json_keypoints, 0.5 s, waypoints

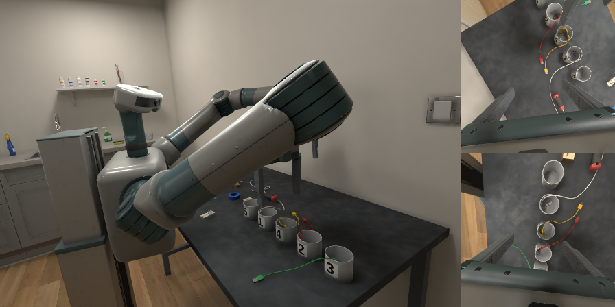R 463 -153 172, 0 0 -100, 99 17 0, 128. L 654 31 229, -2 -13 -99, -99 11 1, 128. Base. Camera 133 -792 488, 27 94 -23, 95 -29 -8
{"right": {"points": [462.6, -153.4, 292.1, 389.9, -165.9, 172.1, 535.3, -140.8, 172.1]}, "left": {"points": [656.0, 47.3, 348.3, 580.2, 39.3, 229.8, 727.3, 23.7, 229.0]}, "base": [0.0, 0.0, 0.000]}

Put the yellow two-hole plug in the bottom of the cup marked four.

{"right": {"points": [455.9, -156.7, 307.2, 382.8, -169.7, 187.4, 528.3, -144.6, 187.0]}, "left": {"points": [655.7, 47.2, 348.6, 580.0, 39.2, 229.9, 727.2, 23.4, 229.4]}, "base": [0.1, -0.1, 0.000]}
